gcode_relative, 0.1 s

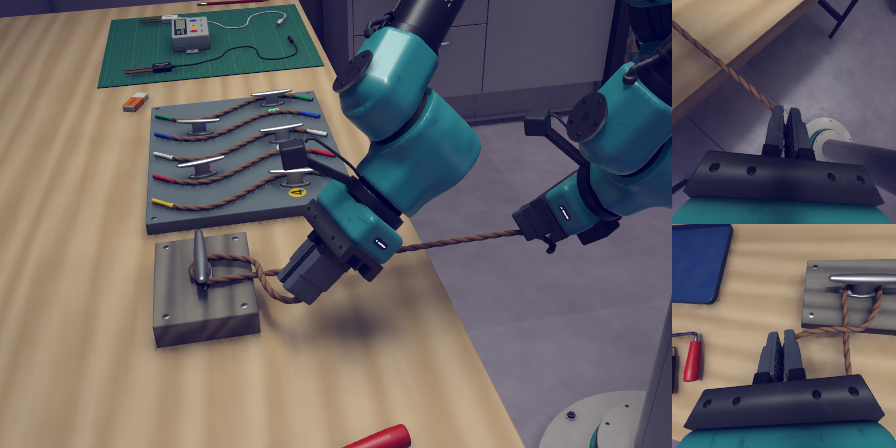R 824 85 921, 76 -2 -65, -3 -100 0, 6. L 517 67 892, 25 -69 -68, -94 -34 0, 6. Camera 1045 661 1383, -35 -77 -54, -90 43 -3

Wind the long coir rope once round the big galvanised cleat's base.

T1 G91 G1 X17.6 Y6.1 Z-2.8 A0.0 B0.0 C-1.9 S0.0
T2 G91 G1 X-4.3 Y-13.2 Z-2.5 A0.1 B0.0 C-0.2 S0.0
